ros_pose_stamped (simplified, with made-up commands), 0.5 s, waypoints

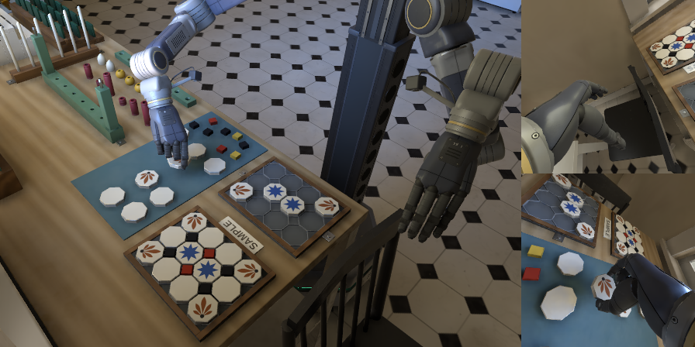R 537 -130 51, 0 0 -100, 32 95 0, 34, tips 15 12 124, 15 78 125, 6 43 67, -9 40 59, -21 40 54. L 422 419 231, 0 0 -100, -98 -19 0, 96, tips 15 12 123, 21 -106 124, 4 -106 125, -13 -107 122, -28 -104 102. Base. Camera 952 539 741, -53 -49 -69, -71 71 4
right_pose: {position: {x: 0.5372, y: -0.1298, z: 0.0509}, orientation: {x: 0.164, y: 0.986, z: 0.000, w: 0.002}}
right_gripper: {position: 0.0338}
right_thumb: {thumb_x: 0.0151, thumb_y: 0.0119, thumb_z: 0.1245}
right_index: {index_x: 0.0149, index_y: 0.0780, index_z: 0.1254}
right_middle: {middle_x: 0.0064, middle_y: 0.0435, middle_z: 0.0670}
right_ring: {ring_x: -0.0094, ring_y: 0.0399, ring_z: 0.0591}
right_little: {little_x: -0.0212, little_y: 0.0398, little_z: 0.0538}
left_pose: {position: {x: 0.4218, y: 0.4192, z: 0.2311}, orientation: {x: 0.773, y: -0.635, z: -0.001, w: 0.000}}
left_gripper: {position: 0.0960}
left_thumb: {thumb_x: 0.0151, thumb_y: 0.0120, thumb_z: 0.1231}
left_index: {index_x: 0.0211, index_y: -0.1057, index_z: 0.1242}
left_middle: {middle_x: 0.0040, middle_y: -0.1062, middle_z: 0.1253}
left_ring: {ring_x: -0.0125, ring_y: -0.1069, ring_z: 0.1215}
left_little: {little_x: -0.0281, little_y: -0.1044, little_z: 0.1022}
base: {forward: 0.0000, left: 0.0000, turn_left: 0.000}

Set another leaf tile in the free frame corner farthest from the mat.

right_pose: {position: {x: 0.5159, y: -0.0054, z: 0.0572}, orientation: {x: 0.383, y: 0.924, z: -0.001, w: 0.001}}
right_gripper: {position: 0.0193}
right_thumb: {thumb_x: 0.0159, thumb_y: 0.0246, thumb_z: 0.1234}
right_index: {index_x: 0.0159, index_y: 0.0651, index_z: 0.1234}
right_middle: {middle_x: 0.0064, middle_y: 0.0445, middle_z: 0.0625}
right_ring: {ring_x: -0.0104, ring_y: 0.0409, ring_z: 0.0571}
right_little: {little_x: -0.0212, little_y: 0.0408, little_z: 0.0518}
left_pose: {position: {x: 0.4218, y: 0.4197, z: 0.2311}, orientation: {x: 0.773, y: -0.635, z: -0.001, w: 0.000}}
